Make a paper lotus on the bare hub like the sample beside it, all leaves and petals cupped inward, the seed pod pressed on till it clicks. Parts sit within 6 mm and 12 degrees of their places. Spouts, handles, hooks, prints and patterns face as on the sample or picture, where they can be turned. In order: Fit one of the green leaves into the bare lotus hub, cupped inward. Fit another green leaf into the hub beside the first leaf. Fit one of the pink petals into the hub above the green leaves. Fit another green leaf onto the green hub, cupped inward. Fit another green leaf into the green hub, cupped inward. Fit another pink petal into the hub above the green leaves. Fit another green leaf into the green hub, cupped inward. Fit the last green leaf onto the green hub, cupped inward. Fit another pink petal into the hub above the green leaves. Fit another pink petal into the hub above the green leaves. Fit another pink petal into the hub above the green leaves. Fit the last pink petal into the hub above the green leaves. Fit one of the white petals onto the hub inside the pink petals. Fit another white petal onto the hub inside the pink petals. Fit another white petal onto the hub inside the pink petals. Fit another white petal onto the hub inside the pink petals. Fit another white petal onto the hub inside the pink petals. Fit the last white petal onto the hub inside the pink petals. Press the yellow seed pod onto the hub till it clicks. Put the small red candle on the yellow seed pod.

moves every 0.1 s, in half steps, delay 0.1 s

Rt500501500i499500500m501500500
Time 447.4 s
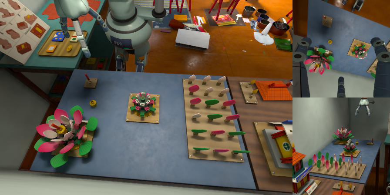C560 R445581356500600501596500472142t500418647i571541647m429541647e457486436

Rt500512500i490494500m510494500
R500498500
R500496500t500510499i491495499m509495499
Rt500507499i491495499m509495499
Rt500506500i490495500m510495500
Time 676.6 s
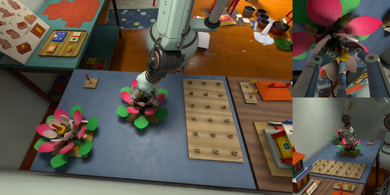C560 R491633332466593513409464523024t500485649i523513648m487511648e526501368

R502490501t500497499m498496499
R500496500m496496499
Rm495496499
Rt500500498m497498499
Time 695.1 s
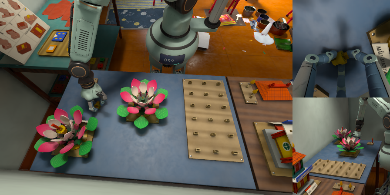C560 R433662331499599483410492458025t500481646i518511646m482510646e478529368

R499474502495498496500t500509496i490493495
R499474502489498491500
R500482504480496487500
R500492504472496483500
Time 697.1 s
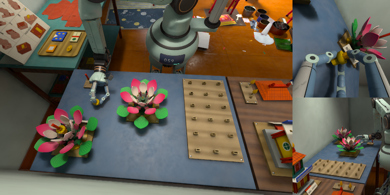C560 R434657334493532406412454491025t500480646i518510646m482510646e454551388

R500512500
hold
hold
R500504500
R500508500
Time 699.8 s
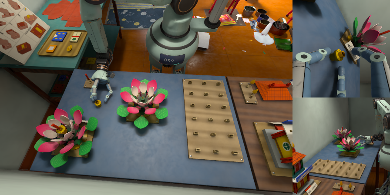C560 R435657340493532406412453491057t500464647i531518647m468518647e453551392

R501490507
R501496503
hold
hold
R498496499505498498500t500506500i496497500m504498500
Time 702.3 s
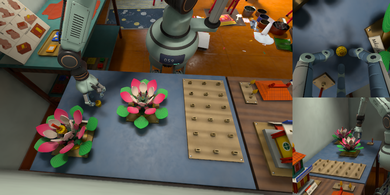C560 R434651335504600493408501462042t500472647i525514646m475515647e481524369

R500514496511502505500
hold
R500504500
hold
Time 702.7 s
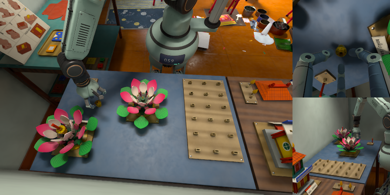C560 R434653334501600501407501462042t500472647i525514646m475515647e482526367

hold
R500506500t500506500i495497500m505497500
R501512503t500512500i490494500m510494500
R501514503t500512500i490494500m510494500
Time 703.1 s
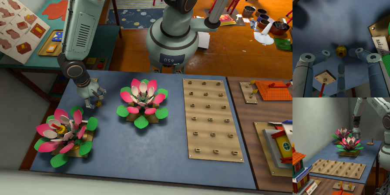C560 R434654334501600501407501462032t500477647i521512647m479512647e481527367

R500514500t500506500i490494500m510494500
R500512500t500505500i495497500m505497500
R500512500t500502499i499499499m501499499
R500508500t500506498i495497497m505497497
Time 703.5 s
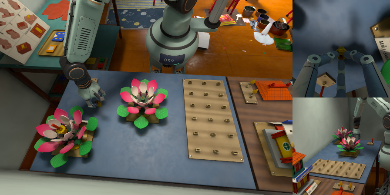C560 R434656334501600500407501463015t500485647i513508647m486508647e480528366

R500506500t500510495i489494493m511494493
Rt500512494i485492491m515492491
Ri486492492m514492492
Rm513492493
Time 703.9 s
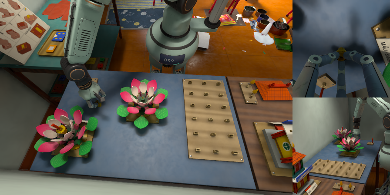C560 R434657334501600501407501463012t500487646i511508645m488508645e480529366

R500500500
R500492500499500502500i488491493
R500480500
R504464500
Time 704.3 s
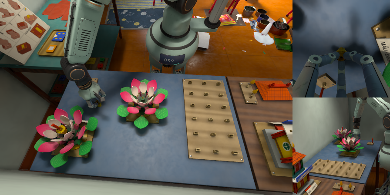C560 R434656334500600500407500462011t500487646i512507645m488508645e481527367

R511452500
R522442499
R536432498
R550424496501498498500
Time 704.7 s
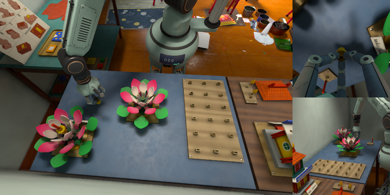C560 R437645334500600500407500463011t500487646i512507645m488508645e487518370

R563422495501494498500
R570422494500488500500
R572426495500484500500
R578432493501484498500
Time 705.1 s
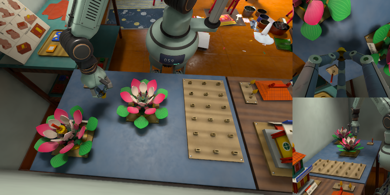C560 R451629333500600500410500457011t500487646i512507645m489508645e501505375

R585440492501484498500
R589450492501482498500
R594460491501482498500
R595478492501484498500
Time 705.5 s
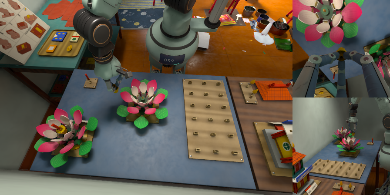C560 R472615331500600500417500444011t500487646i512507645m489508645e514495381

R594496491501484498500
R583514491501486498500
R570530494501488498500i487492493m511491493
R549540498
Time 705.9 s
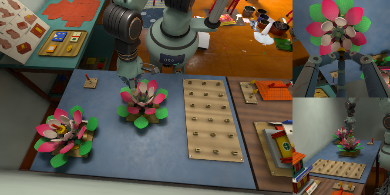C560 R489617330500600501423500437011t500487646i512507645m489508645e522493382

R527542499
R512536499
R503524499
R500512500
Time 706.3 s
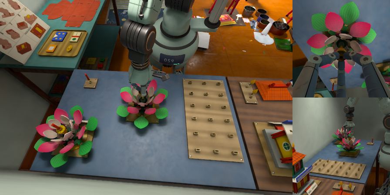C560 R494625329501600501424501435011t500487646i511507646m488507645e521496378

hold
hold
R500506500501496498500
R498510499
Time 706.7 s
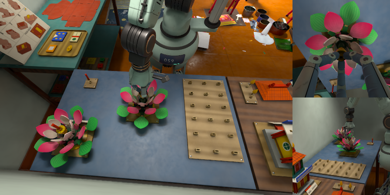C560 R494626329501600501425501434011t500487646i511507646m488507645e520496377

R498512499499496497500
R500510500
R500510500500500500500
R500512500
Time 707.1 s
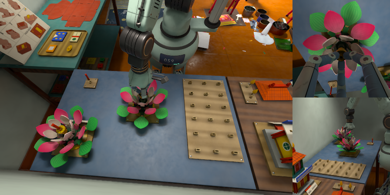C560 R494629329502600501425502433011t500487646i511507646m488507645e519497376

R500514500
R500516500
R500516500
R500518500m513492493
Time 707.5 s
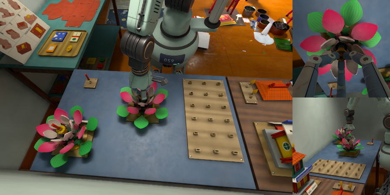C560 R494631329502600501425502433011t500487646i511507645m488507645e519498374

R500522500
R500526500
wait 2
R500516500
R500508500
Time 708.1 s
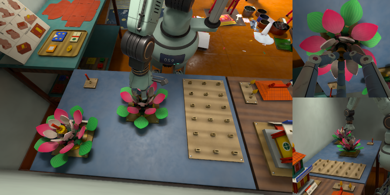C560 R494631329502600500425502433011t500486645i511507645m488507645e519498374

R500500500
R500496500
R500494500
hold
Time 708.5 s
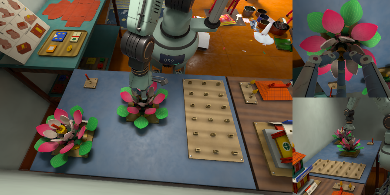C560 R494630329502600501425502433012t500486646i511507646m488507646e519498374

hold
R500498500t500509496i490494494m510494494
R500500500t500503498i497498498m503498498
R500496500t500499500i501501500m499501500
R500492500t500497500i503502500m497502500
R499486502t500495500i504502500m496502500
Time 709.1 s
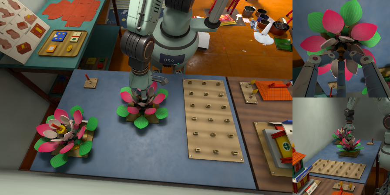C560 R494629329502600501425502433017t500484646i513509646m486509646e519498375

R499478502t500486500i512506500m488506500
R497472501t500489500m490505500
R494468504
R480476511t500498500
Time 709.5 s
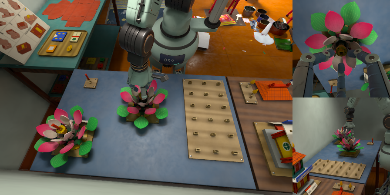C560 R493624330502600501425502433039t500472646i523514646m477513646e520495379

R463486519i501501501m499501501
R447496527
R434502534
R422512542
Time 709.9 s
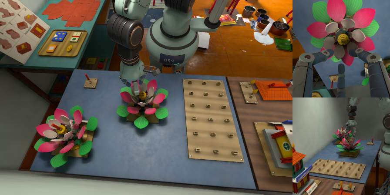C560 R483622335502600500425502433041t500471646i525515647m475514647e517495381

R413518547500502500500
R411524548
R413528549501502503500
R410532550501504503500
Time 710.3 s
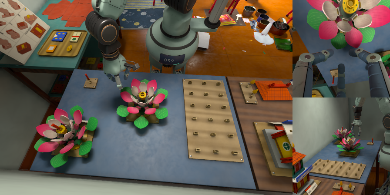C560 R464627345503600500425502434041t500471646i524515647m475514647e506498381

R413532549
R413534549499502502500
R413534549500502504500
R413532549
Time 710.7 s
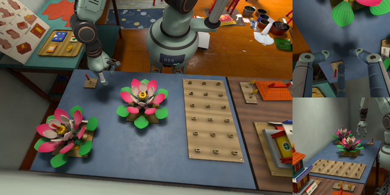C560 R445634356502600500423501436041t500471646i524515647m475514647e493505382

R413532549501502503500
R414530549499504502500
R417528548
R422524546501502503500
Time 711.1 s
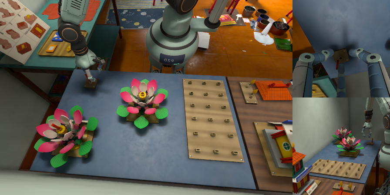C560 R426641366501600499422501437041t500471646i524515647m475514647e480513385

R431518542
R446512533
R458510525
R473512516
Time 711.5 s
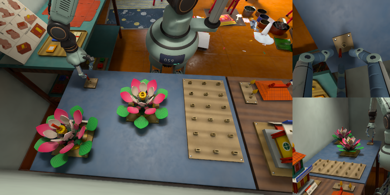C560 R414644374501600500422500438041t500471646i524515647m475514647e472519389

R488514508
R497508501
hold
hold
